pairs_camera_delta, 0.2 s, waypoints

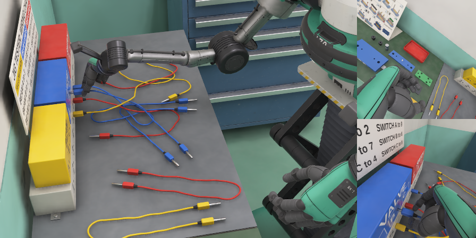R -273 -88 1446, -45 74 51, -14 -62 77, 8, tips 15 31 124, 17 61 126, 7 45 62, -10 43 56, -22 42 51. L 177 118 838, -45 3 89, 55 -78 30, 25, tips 15 -26 124, 21 -67 126, 4 -67 125, -12 -68 122, -27 -69 109. Base. Camera 939, -3 -78 -62

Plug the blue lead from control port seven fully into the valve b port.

R: position x=+9 y=-1 z=+1 rotation rx=-1.3 ry=-3.7 rz=+4.0 grip=+2 thumb thumb_x=+0 thumb_y=-2 thumb_z=+0 index index_x=+0 index_y=+2 index_z=+0 middle middle_x=+0 middle_y=-3 middle_z=+4 ring ring_x=+0 ring_y=-1 ring_z=+2 little little_x=+0 little_y=+0 little_z=+3 | L: position x=+0 y=+0 z=+0 grip=+1 middle middle_x=+0 middle_y=+0 middle_z=+0 ring ring_x=+0 ring_y=+0 ring_z=+0 little little_x=+0 little_y=+0 little_z=+0 | base forward=+0 left=+0 turn_left=+0.0
